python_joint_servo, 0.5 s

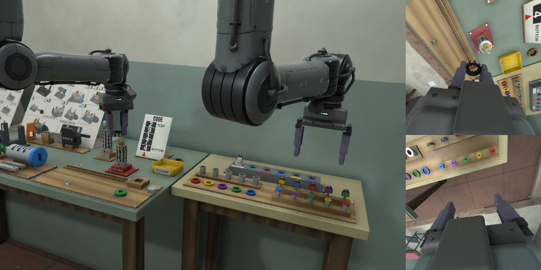R joints -4 -2 16 103 -2 -98 -14, 394 -345 994, 0 0 -100, 0 -100 0, 94. L joints -8 2 -5 101 33 -93 30, 375 267 957, 0 0 -100, 84 -54 0, 34. Torso joints 678. Base. Camera -416 -399 1244, 87 40 -27, 43 -90 5
right.servo_j([-0.071, -0.027, 0.284, 1.793, -0.040, -1.717, -0.246])
right.gripper.move(0.094)
left.servo_j([-0.145, 0.036, -0.084, 1.761, 0.568, -1.618, 0.527])
left.gripper.move(0.034)
torso.move(0.678)
base.move(0.000, 0.000, 0.000)

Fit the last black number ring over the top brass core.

left.servo_j([-0.016, 0.037, -0.037, 1.643, 0.544, -1.640, 0.515])
left.gripper.move(0.024)
